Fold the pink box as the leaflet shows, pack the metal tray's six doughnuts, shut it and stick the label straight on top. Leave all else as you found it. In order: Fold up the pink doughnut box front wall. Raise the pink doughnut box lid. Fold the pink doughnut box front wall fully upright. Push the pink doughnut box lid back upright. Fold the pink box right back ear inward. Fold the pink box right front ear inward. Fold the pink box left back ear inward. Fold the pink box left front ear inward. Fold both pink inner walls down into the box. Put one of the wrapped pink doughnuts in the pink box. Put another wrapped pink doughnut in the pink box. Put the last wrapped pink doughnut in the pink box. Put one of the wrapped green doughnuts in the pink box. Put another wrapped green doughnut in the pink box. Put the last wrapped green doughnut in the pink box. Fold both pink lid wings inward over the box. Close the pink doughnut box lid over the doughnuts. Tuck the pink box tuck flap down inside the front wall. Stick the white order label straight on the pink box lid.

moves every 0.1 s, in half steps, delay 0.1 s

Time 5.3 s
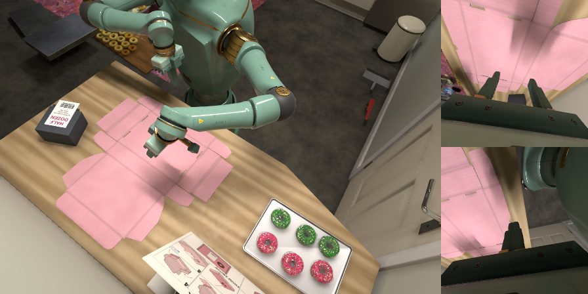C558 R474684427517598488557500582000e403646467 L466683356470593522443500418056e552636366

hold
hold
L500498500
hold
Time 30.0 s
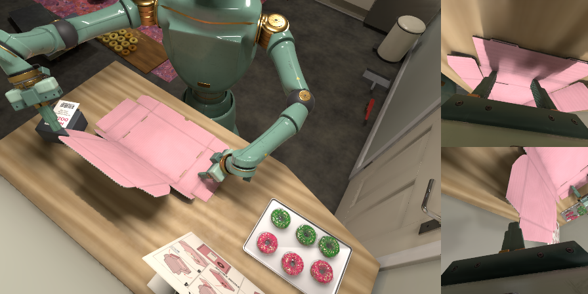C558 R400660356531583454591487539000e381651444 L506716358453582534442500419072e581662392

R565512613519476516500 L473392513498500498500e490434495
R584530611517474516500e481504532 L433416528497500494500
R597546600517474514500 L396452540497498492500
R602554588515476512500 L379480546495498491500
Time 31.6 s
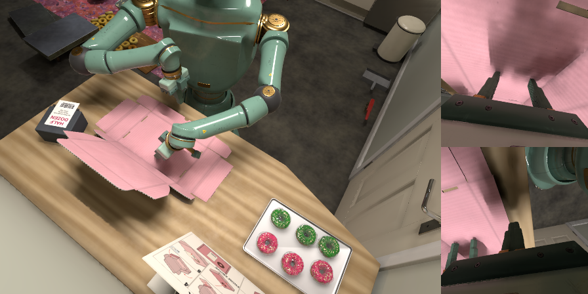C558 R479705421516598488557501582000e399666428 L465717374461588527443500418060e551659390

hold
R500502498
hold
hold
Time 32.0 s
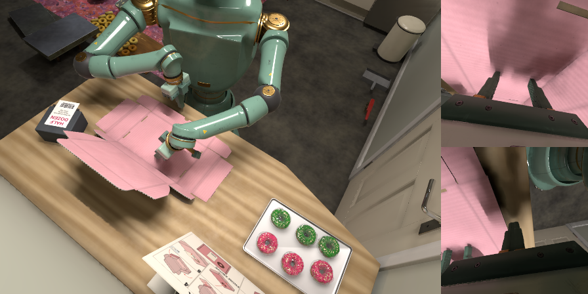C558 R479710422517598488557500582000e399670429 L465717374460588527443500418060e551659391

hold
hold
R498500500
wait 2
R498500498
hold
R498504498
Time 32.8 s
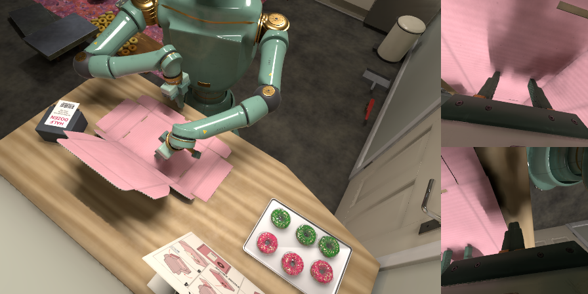C558 R479710422517598488557500582000e399670429 L465717374460588527443500418060e551659391

R500516498
R500528496
R497530492
R495526487500502500500
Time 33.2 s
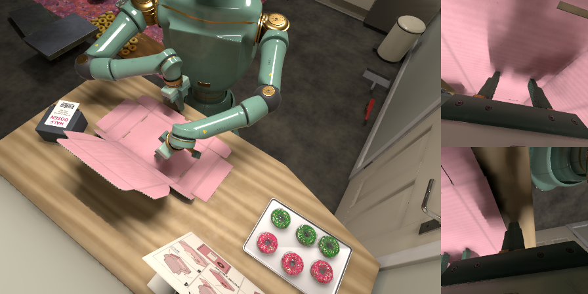C558 R479714421517598488557500582000e399673430 L465717374460588527443500418060e551659391

R491516485
R489504487
R493500491
hold
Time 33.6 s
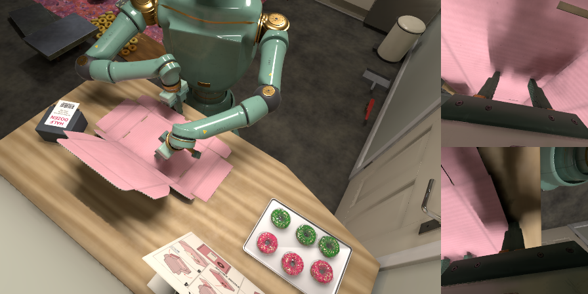C558 R477717419517598489557500582000e397676432 L465717374460588527443500418060e551659391

hold
R497492492
R493482489
R491476485
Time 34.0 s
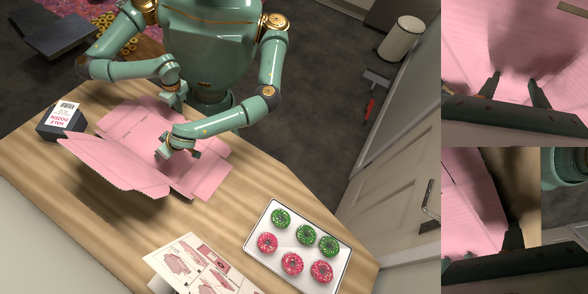C558 R477716419517598489557499582000e397676432 L465717374460588527443500418060e551659391

R490474483
R486472477
R483470472e490486503
R481470466e490488503
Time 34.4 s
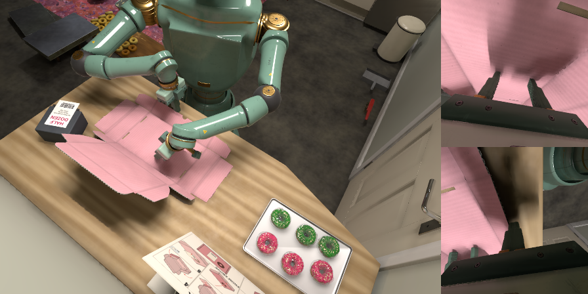C558 R474709416517598490557499582000e395671432 L465717373460588526444499417059e551659391

R477474464496502500500e487484505
R476482459
R474490457
R472500455
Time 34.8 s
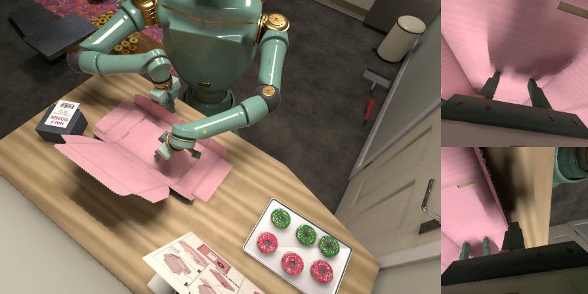C558 R470705410518598489557499582000e393668433 L465717373460588526444499417059e551659390

R472508457
R476516461
R477524466
R481532472
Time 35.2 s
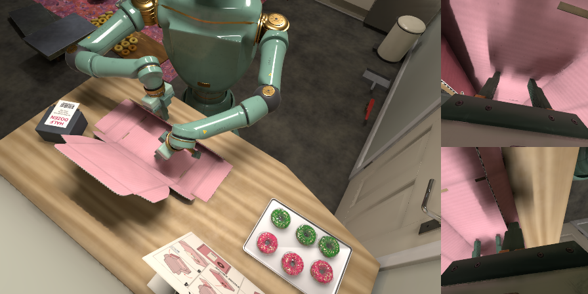C558 R465706402517598488557500582000e391669435 L465717373460588526444500417059e551659390

R484536478
R491526487
hold
hold
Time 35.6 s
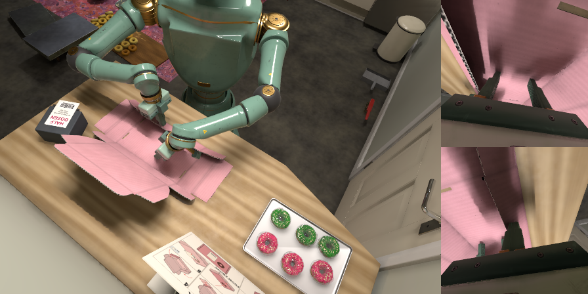C558 R463710398518598488557500582000e391672437 L465717373460588526444499417059e551659391

hold
R496514496
hold
hold
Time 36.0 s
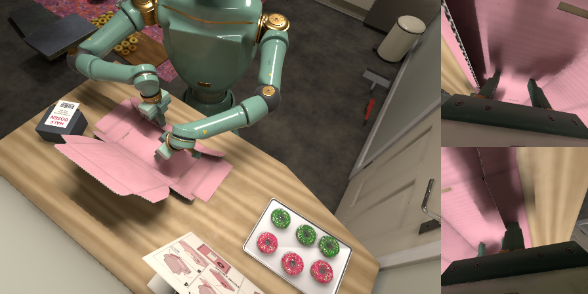C558 R463710398517598488557500582000e391672437 L465717373460588526444499417059e551659391

hold
hold
hold
hold
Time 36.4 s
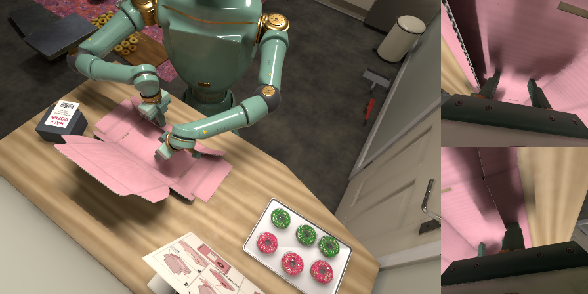C558 R463710398517598488557500582000e391672437 L465717373460588526444499417059e551659390

hold
hold
hold
hold
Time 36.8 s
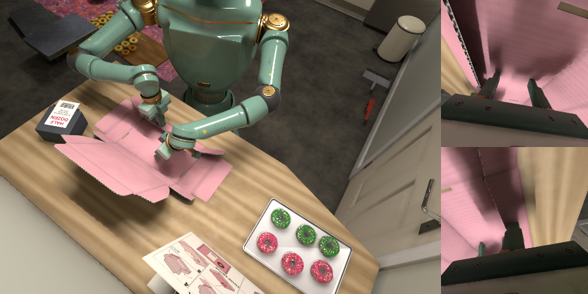C558 R463710398517598488557500582000e391672437 L465717373460588526444499417059e551659390

hold
R505494511
R516478526
R528474541
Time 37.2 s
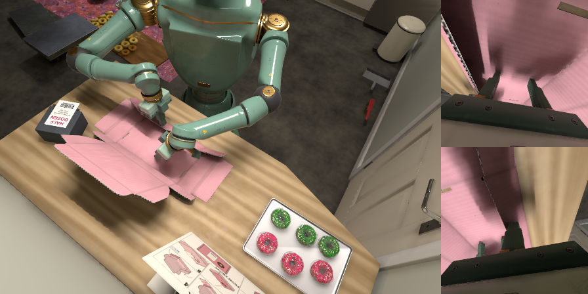C558 R464708401517598487558501582000e391670436 L465717373460588527444500417059e551659390

R535476552e514482483
R534474560e514478481
R530464563e510464483
R511460553e499458492
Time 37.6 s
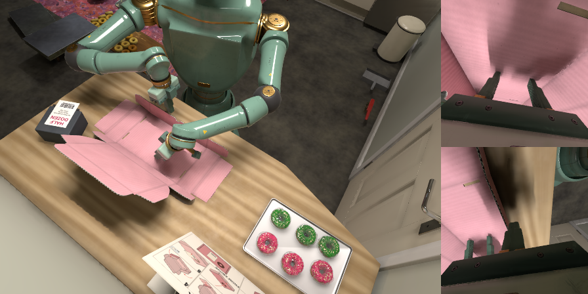C558 R471702412517598487558501582000e393666433 L465717373460588527444500417059e551659390

R491458533e485462505 L502514504
R468462503500502498500 L502488504
R450464475498504496500 L502452504500502498514
R428456457497508494500 L500402502e502440496
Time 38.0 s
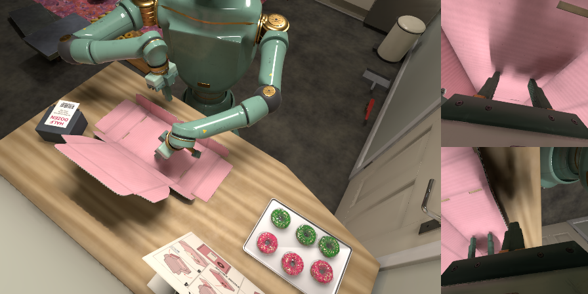C558 R467693416518597486559501581000e390658434 L465715373461588527444500417060e551658390

R409446445495514493500 L510382497e512428499
R400442438493518491500 L550406481502500504500e547452496
R398440434491518489500 L594444465505500507500e583482498
R400442432491520491500 L619480453507500509500e593506499
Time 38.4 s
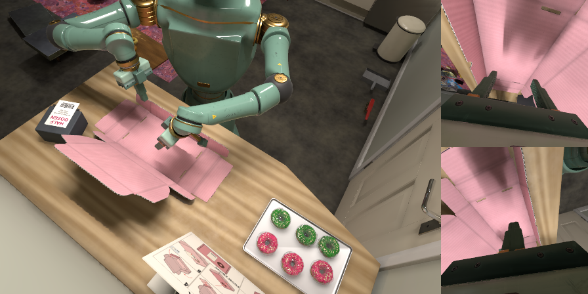C558 R446681403523595480567500574000e378655448 L473694371459587527444499417073e557646390

R398444430491520491500 L625506452507500509500e594520505
R397444428489520489500 L623530454505500509500e584532508
R397444428489522489500 L613548457505500507500e567538513
R399448426489524489500 L575570473e535544509
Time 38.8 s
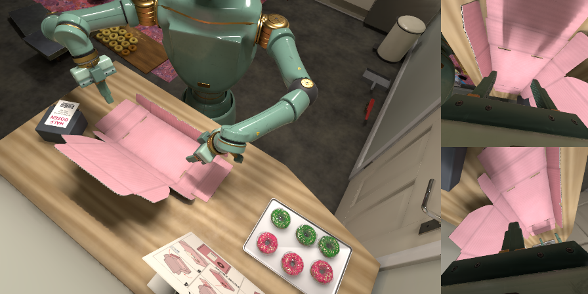C558 R423668388527591470577498563000e373653456 L499696360454583530444499417073e577650391

R397452422487524489500 L533586489502500502500e512548505
R398460416487522489500 L508572497
R404470408487522489500 L502546498
R423494402487524491500 L502530500
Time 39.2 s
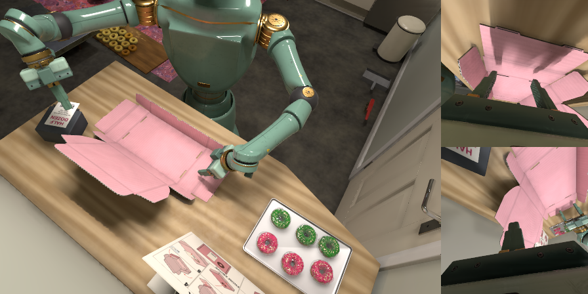C558 R400658370530585457586495550000e374651454 L506712357452582532444500417073e582659392

R445520402489522491500 L502526502
R477540425492516495500 L500526502
R505544452 L500524500
R510528477 L502518502
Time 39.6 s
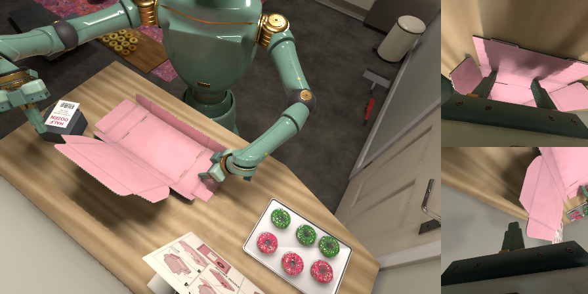C558 R391663352529581449592491539000e381653443 L506717357452582532444500417073e581662392

R505512490
R504504496
L500518502
hold
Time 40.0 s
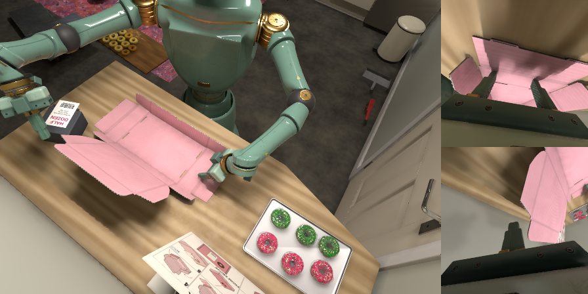C558 R392665350529581448592492538000e382655442 L506717357452581532444500417073e581663392

hold
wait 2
R516518481498500500500
R529536467
R532540465
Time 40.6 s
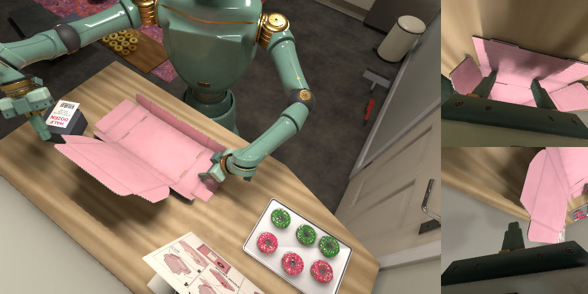C558 R393667349528580447592493538000e383656441 L506717357452582532444500417073e581663392

R527534472
R529514493504500498500
R537492514509500495500
R541474532511500493500
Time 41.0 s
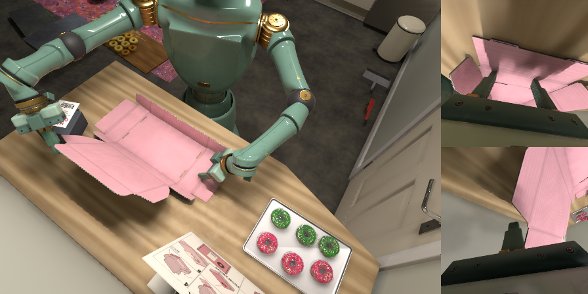C558 R401673344529581449592491538000e386658438 L506717357452581532444500417073e581663392

R544464544513500491500
R549460555517500488500
R556462566519500486500
R561468572524498484500
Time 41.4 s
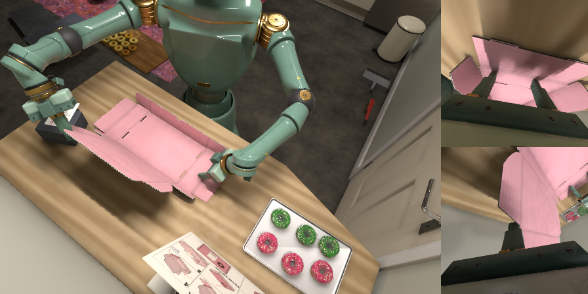C558 R409666353534583456591482537000e384655440 L506717357452582532444500417073e581663392

R563476574528498483500
R563490572530498483500
R563502570530498485500
R559516570531498489500
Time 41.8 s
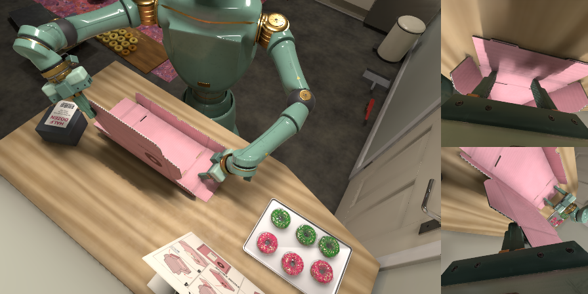C558 R423661370544585471588465532000e380651444 L506717357452581532444500417073e581663392

R558530566531498493500
R547546551524498498500
R533562535518496502500
R526568527516496504500
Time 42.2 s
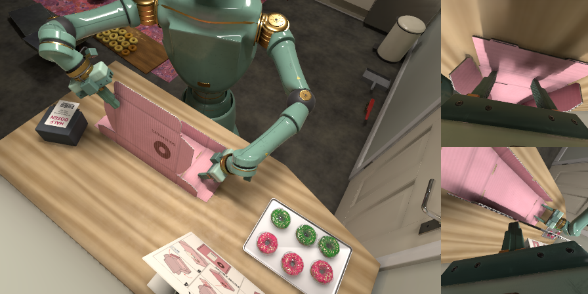C558 R436669384548587490586455524000e378653447 L506717357452581532444500417073e581663392

R522570520514496505500
R515564510512496505500
R508558503510496505500
R502556498508498505500
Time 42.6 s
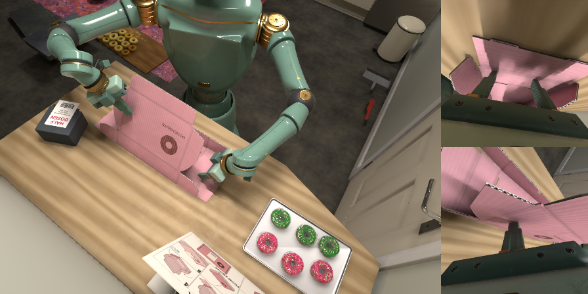C558 R440684388545589500587456522000e380658446 L506717357452581532444500417073e581663392

R502558496508498505500
R501554494508498505500
R499550492506498503500
R497548490
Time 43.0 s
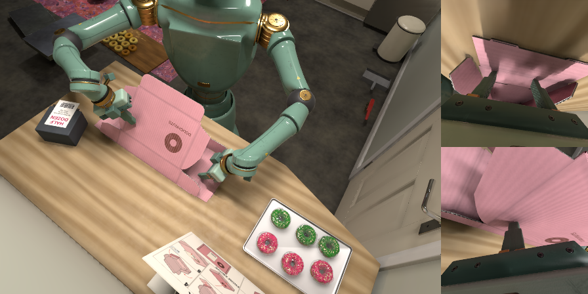C558 R440694387543590506588457521000e381662444 L506717357452581532444500417073e581663392

R493544489
R495540491
R497536494
R498528498
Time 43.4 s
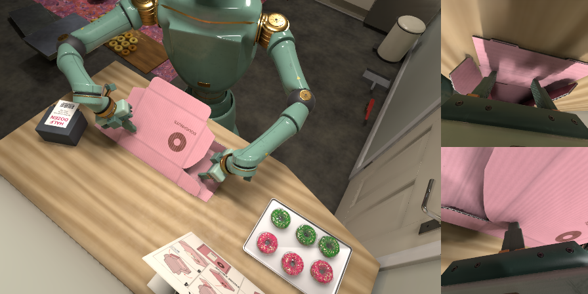C558 R439703386543590507588457521000e382666444 L506717357452582532444500417073e581663392

hold
hold
hold
R502482502
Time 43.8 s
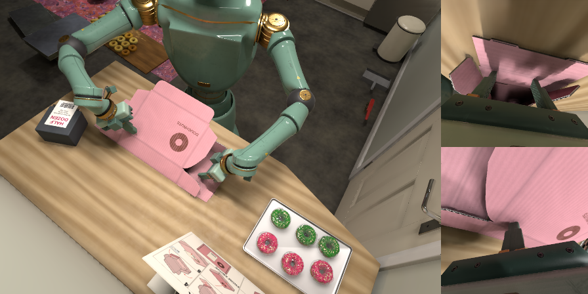C558 R439705386543590507587456521000e382667444 L506717357452582532444500417073e581663392

R505446509
R507404513492502497500
R499378508487504493500e483454514 L502518500
R485372492483506490500
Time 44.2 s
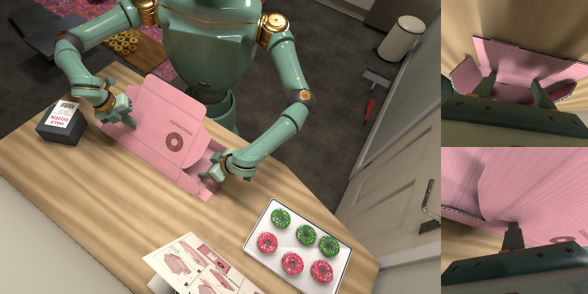C558 R440694387543590504588457521000e381661445 L506717357452581533444500417073e581663392

R470378473479506490500
R453396447472504495500
R435420425468502501500
R423456406463500508500
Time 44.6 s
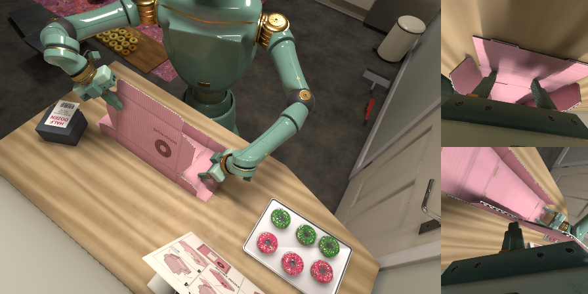C558 R433667382548587487586456526000e379652447 L506717357452581533443500417073e581663392

R416490395460500516500
R414522393464502521500
R413534401468502523500
R404510438472506519500
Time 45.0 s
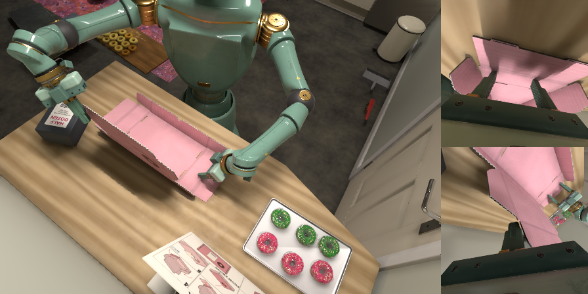C558 R413664358538584462590476536000e383654440 L506717357452581533444500417073e581663392

R399484486478516516500
R418504536489538509500
R447544571500556504500
R472566582504560500500
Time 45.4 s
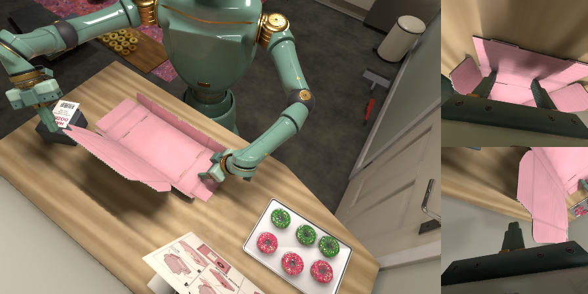C558 R396664357524582447596488525000e378655448 L506717357452581533444500417073e581663392

R492574580504558498500
R505576569504554498500
R514574558504550498500
R520572546504548498500
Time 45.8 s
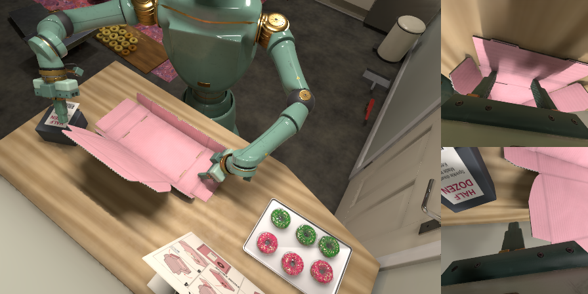C558 R393679374499582443597488481000e369659468 L506717357452581533444500417073e581663392

R521572534504544500500
R514570517504528500500
R505562507502512500500
R502538502
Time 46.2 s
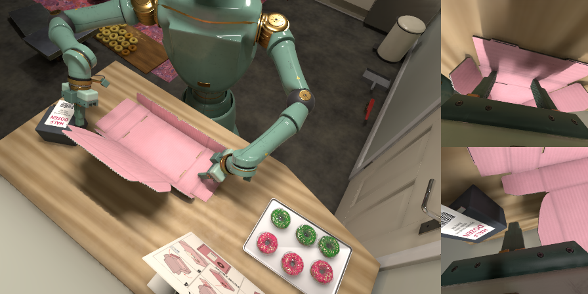C558 R396694382483584448587488452000e369662471 L506717357452581533444500417073e581663392

hold
R500502498
hold
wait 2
R502528498
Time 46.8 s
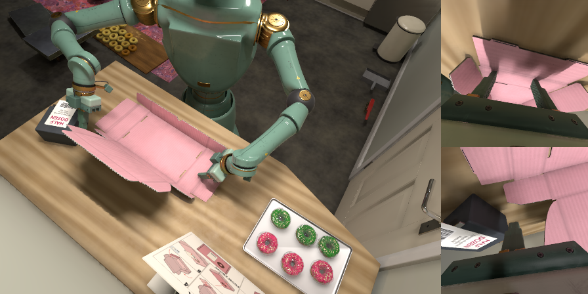C558 R396699382482584448586488451000e369664471 L506717357452581533444500417073e581663392

R508554499
R529550509
R548534521
R553518533
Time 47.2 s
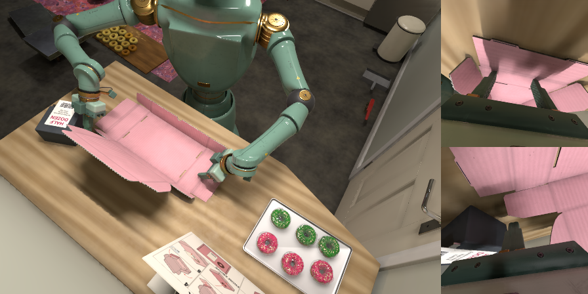C558 R401708384482584448586488450000e370667471 L506717357452581533444500417073e581663392

R564516542506500497500
R577520536521502492500
R588526523533502487500
R572508503523502494500
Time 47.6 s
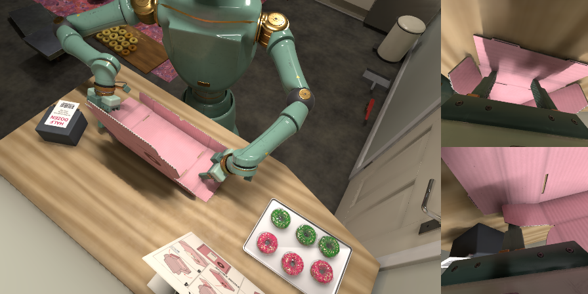C558 R411709392481586453585490448000e371668468 L507717357453582532443500418073e581663392

R569502495510500499500
R566502478
R560502466
R546500458
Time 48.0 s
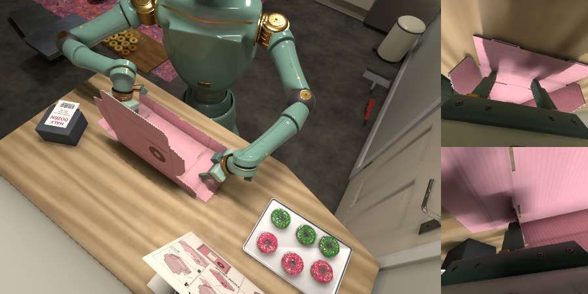C558 R428710389483591462584494447000e380671449 L507717357452582532444500417073e581663392

R532500461
R508500499
R484500543
R465500567
